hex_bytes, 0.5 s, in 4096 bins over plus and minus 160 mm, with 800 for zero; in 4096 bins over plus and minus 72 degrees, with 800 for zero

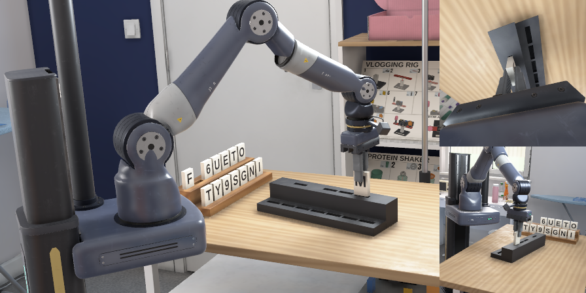R 320 553 1753, 0 100 -1, -66 0 -75, 11. Base. Camera 1472, -2 25 97, 100 7 0

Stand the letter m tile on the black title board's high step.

7FD7FC895800800800FFF800800800
